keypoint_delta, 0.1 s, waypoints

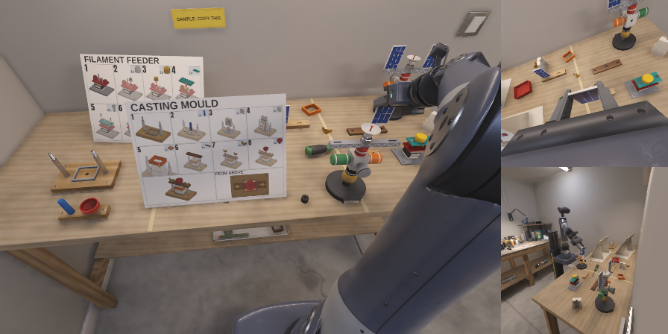R 364 357 566, -3 67 74, 100 1 4, 47. Base. Head -5 47. Camera 1510, 0 73 68, 100 0 0

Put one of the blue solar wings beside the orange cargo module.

R514481445498496499478495506 B500500500 E504499
